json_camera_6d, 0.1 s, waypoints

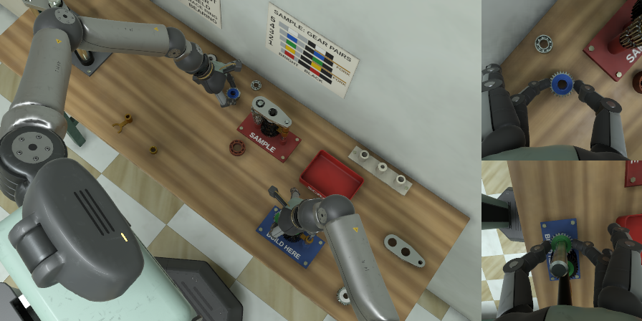R 107 150 1388, -24 13 96, 64 -72 26, 30, tips 0 -25 145, 23 78 145, 0 22 146, -23 77 145. L -26 -200 1577, 47 29 83, 0 94 -34, 35, tips 0 28 145, 23 -93 137, 0 -25 146, -23 -94 137. Base. Camera 1448, 0 -34 -94
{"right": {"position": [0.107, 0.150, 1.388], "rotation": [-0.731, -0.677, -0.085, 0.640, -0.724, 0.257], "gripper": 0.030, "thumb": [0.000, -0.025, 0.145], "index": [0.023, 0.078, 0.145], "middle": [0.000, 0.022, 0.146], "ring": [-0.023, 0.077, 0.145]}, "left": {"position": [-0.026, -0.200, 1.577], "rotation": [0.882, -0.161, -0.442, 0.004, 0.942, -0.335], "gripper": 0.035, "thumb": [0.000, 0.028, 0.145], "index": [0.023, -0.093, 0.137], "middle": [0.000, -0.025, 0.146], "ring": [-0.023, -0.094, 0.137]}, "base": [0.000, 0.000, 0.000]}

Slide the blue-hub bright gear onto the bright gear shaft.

{"right": {"position": [0.107, 0.151, 1.387], "rotation": [-0.730, -0.679, -0.084, 0.643, -0.723, 0.255], "gripper": 0.016, "thumb": [0.000, -0.011, 0.140], "index": [0.023, 0.078, 0.145], "middle": [0.000, -0.001, 0.137], "ring": [-0.023, 0.078, 0.145]}, "left": {"position": [-0.026, -0.205, 1.562], "rotation": [0.884, -0.153, -0.442, -0.005, 0.942, -0.337], "gripper": 0.020, "thumb": [0.000, 0.021, 0.143], "index": [0.023, -0.087, 0.141], "middle": [0.000, -0.013, 0.143], "ring": [-0.023, -0.086, 0.141]}, "base": [0.000, 0.000, 0.000]}
